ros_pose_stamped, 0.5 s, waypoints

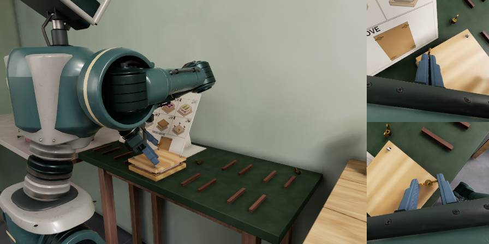R 290 -53 78, 44 -39 -81, -66 -75 0, 34. L 415 75 82, 50 -51 -70, -71 -70 0, 2. Base. Camera -314 -694 434, 74 62 -25, 64 -77 -2
right_pose: {position: {x: 0.2899, y: -0.0532, z: 0.0783}, orientation: {x: 0.889, y: -0.338, z: 0.287, w: 0.109}}
right_gripper: {position: 0.0343}
left_pose: {position: {x: 0.4155, y: 0.0748, z: 0.0818}, orientation: {x: 0.850, y: -0.356, z: 0.358, w: 0.150}}
left_gripper: {position: 0.0016}
base: {forward: 0.0000, left: 0.0000, turn_left: 0.000}

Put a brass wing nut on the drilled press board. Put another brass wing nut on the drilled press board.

right_pose: {position: {x: 0.2891, y: -0.0540, z: 0.0687}, orientation: {x: 0.890, y: -0.338, z: 0.287, w: 0.109}}
right_gripper: {position: 0.0245}
left_pose: {position: {x: 0.4175, y: 0.0757, z: 0.0725}, orientation: {x: 0.850, y: -0.355, z: 0.359, w: 0.151}}
left_gripper: {position: 0.0000}
